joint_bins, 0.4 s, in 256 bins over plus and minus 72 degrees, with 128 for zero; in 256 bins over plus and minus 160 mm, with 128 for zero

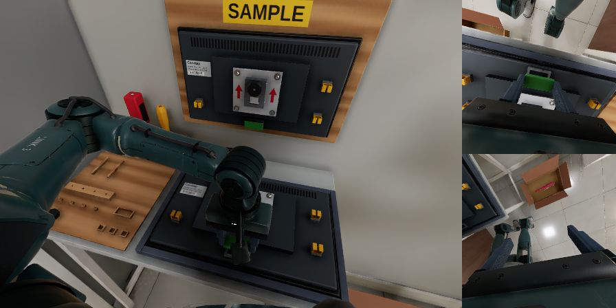R joints 107 78 -74 126 -67 114 -127, 305 -325 317, 0 -1 -100, 0 -100 1, 110. L joints 76 40 -91 129 76 -89 99, 316 113 89, -1 0 -100, -17 99 0, 55. Torso joints 394. Base. Head 24 41. Camera 106 34 529, 69 31 -66, 41 -91 0

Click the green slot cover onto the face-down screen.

128 128 128 128 128 128 128 255 126 128 127 127 125 129 127 106 128 128 128 128 128 128
